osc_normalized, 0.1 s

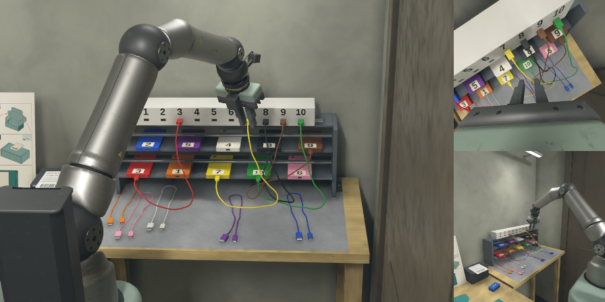R 683 -280 259, 34 -17 -92, -46 -89 0, 20. Camera -1127 -411 978, 91 9 -40, 9 -100 -3

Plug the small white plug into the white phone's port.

[-0.121, 0.092, -0.035, 0.014, 0.006, -0.269, 0.64]
